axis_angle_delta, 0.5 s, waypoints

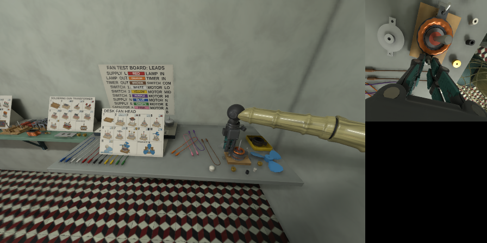R 722 -270 82, 0 -1 -100, -100 5 0, 16. Base. Camera 142 0 556, 89 1 -46, 1 -100 0

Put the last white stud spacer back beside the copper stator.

position: 0.0 0.0 0.8; rotation: 0.55 -0.84 0.05 0.3; gripper: 2.6
base: 0.0 0.0 0.0
